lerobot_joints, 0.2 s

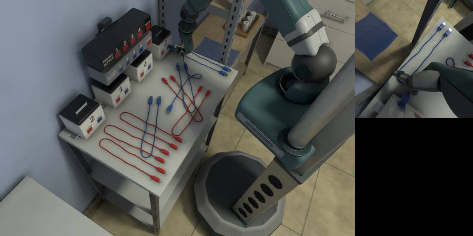R joints -5 50 99 25 167, 624 41 38, 67 19 -72, -68 -24 -69, 0, tips 74 45 108, 21 45 120, 5 46 118. Torso joints 714. Base. Camera -109 656 841, 42 -38 -82, -61 -79 5
{"j1.pos": -4.9, "j2.pos": 49.7, "j3.pos": 98.7, "j4.pos": 24.7, "j5.pos": 167.3, "grip.pos": 0, "thumb_x.pos": 74.0, "thumb_y.pos": 44.6, "thumb_z.pos": 107.8, "index_x.pos": 20.6, "index_y.pos": 45.0, "index_z.pos": 119.7, "middle_x.pos": 4.7, "middle_y.pos": 45.8, "middle_z.pos": 118.0, "t1.pos": 714.1, "forward.pos": 0.0, "left.pos": 0.0, "turn_left.pos": 0.0}

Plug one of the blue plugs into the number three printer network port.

{"j1.pos": -5.1, "j2.pos": 50.9, "j3.pos": 96.9, "j4.pos": 25.2, "j5.pos": 167.5, "grip.pos": 0, "thumb_x.pos": 74.5, "thumb_y.pos": 44.6, "thumb_z.pos": 107.5, "index_x.pos": 20.5, "index_y.pos": 45.6, "index_z.pos": 120.5, "middle_x.pos": 5.0, "middle_y.pos": 45.7, "middle_z.pos": 117.6, "t1.pos": 714.2, "forward.pos": 0.0, "left.pos": 0.0, "turn_left.pos": 0.0}
